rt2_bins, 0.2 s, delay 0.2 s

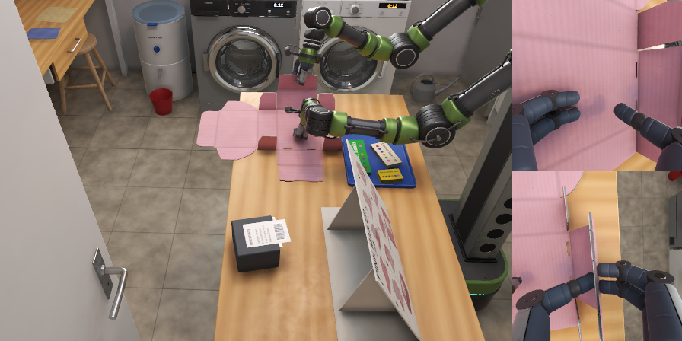R 700 -123 98, 26 -14 -95, 1 -99 15, 0, tips 0 -7 128, 12 8 130, -12 8 130. L 692 31 22, 24 -52 -82, -12 -86 50, 39, tips 0 29 129, 12 -28 130, -12 -27 131. Base. Camera 794 1318 1025, 3 -72 -69, -100 -4 0

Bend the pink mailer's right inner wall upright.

0 128 137 130 115 128 128 255 128 128 128 128 128 128 128 128 128 128 128 128 128 128 128 152 128 128 128 128 128 128 128 128 128 128 128 128
